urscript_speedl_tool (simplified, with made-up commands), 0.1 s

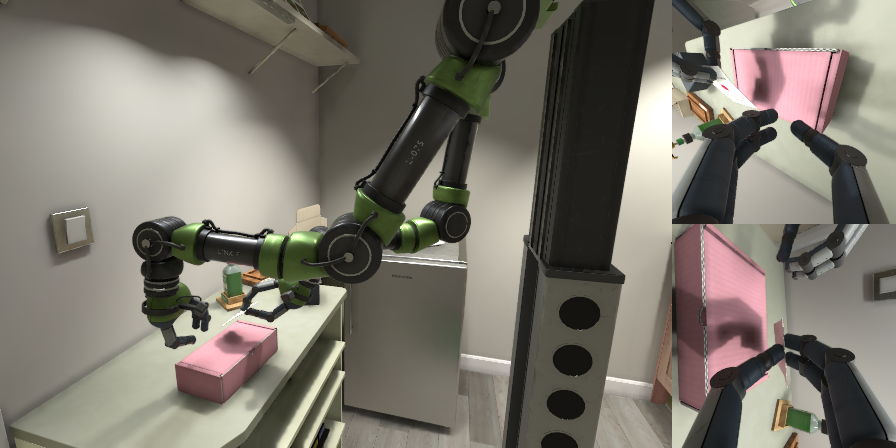R -208 396 829, -92 39 -4, -39 -92 10, 0, tips 0 -7 144, 12 7 146, -12 5 146. L -301 401 727, 17 82 55, -35 57 -74, 14, tips 0 16 146, 12 -15 146, -12 -15 147. Base. Camera 540, 0 23 97, 100 0 0

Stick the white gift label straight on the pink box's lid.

right: speedl(in_tool([0.069, -0.037, 0.043, 0.01, -0.08, 0.10]), a=5)
right: rq_move(255)
right: set_thumb([0.000, 0.000, 0.000])
right: set_index([0.000, 0.000, 0.000])
right: set_middle([0.000, 0.000, 0.000])
left: speedl(in_tool([0.000, 0.005, -0.002, 0.00, 0.00, 0.00]), a=5)
left: rq_move(227)
left: set_thumb([0.000, 0.000, 0.000])
left: set_index([0.000, 0.000, 0.000])
left: set_middle([0.000, 0.000, 0.000])
set_base([0.000, 0.000, 0.00])
